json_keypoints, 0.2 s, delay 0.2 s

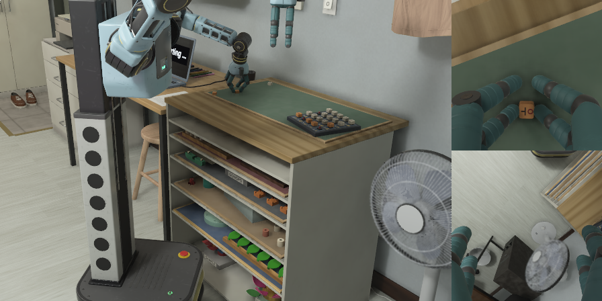R 493 -240 397, 0 0 -100, 0 100 0, 112, tips 19 -66 131, 19 66 131, -19 66 131, -19 -66 131. L 287 565 31, -13 31 -94, 92 39 0, 9, tips 19 13 131, 19 -13 131, -19 -16 132, -19 16 131. Base. Camera 524 -1575 636, -12 91 -39, 99 13 1
{"right": {"points": [492.9, -239.9, 516.9, 492.7, -305.8, 397.0, 492.7, -174.1, 396.9], "thumb": [18.6, -65.8, 131.2], "index": [18.6, 65.7, 131.2], "middle": [-18.6, 65.7, 131.2], "ring": [-18.6, -65.7, 131.2]}, "left": {"points": [302.9, 527.8, 144.0, 300.6, 571.0, 31.1, 273.6, 559.5, 31.1], "thumb": [18.6, 12.8, 131.2], "index": [18.6, -12.7, 131.1], "middle": [-18.6, -15.7, 131.5], "ring": [-18.6, 15.6, 131.4]}, "base": [0.0, 0.0, 0.000]}

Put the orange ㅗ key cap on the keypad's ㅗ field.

{"right": {"points": [493.1, -239.8, 516.9, 492.7, -305.6, 396.9, 492.7, -173.9, 397.0]}, "left": {"points": [303.4, 526.6, 156.3, 297.1, 567.9, 43.4, 278.6, 560.2, 43.4], "thumb": [18.6, 4.9, 131.3], "index": [18.6, -5.0, 131.2], "middle": [-18.6, -16.0, 130.2], "ring": [-18.6, 16.9, 131.1]}, "base": [0.0, -0.1, 0.000]}
